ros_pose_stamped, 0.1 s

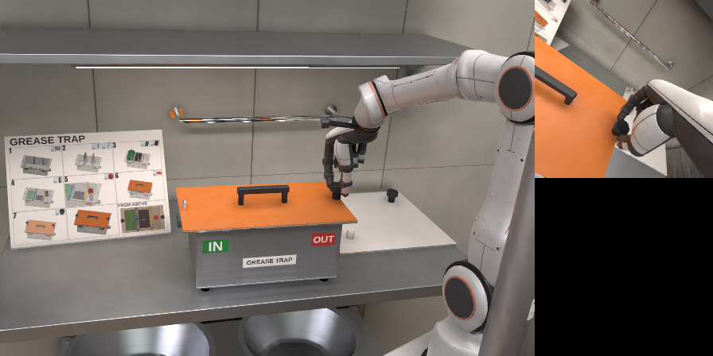R 571 -119 226, 1 0 -100, 92 -38 1, 16, tips 10 39 177, 30 89 178, 9 64 99, -14 59 88, -31 57 79. Base. Camera -352 786 761, 74 -55 -38, -58 -81 5
pose: {position: {x: 0.5707, y: -0.1193, z: 0.2256}, orientation: {x: 0.832, y: 0.555, z: 0.003, w: 0.003}}
gripper: {position: 0.0159}
thumb: {thumb_x: 0.0101, thumb_y: 0.0395, thumb_z: 0.1768}
index: {index_x: 0.0301, index_y: 0.0894, index_z: 0.1779}
middle: {middle_x: 0.0095, middle_y: 0.0639, middle_z: 0.0989}
ring: {ring_x: -0.0136, ring_y: 0.0593, ring_z: 0.0878}
little: {little_x: -0.0307, little_y: 0.0569, little_z: 0.0794}
base: {forward: 0.0000, left: 0.0000, turn_left: 0.000}

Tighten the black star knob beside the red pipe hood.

pose: {position: {x: 0.5707, y: -0.1190, z: 0.2261}, orientation: {x: 0.832, y: 0.555, z: 0.002, w: 0.003}}
gripper: {position: 0.0032}
thumb: {thumb_x: 0.0241, thumb_y: 0.0505, thumb_z: 0.1738}
index: {index_x: 0.0231, index_y: 0.0814, index_z: 0.1749}
middle: {middle_x: 0.0094, middle_y: 0.0639, middle_z: 0.0990}
ring: {ring_x: -0.0137, ring_y: 0.0593, ring_z: 0.0878}
little: {little_x: -0.0303, little_y: 0.0570, little_z: 0.0795}
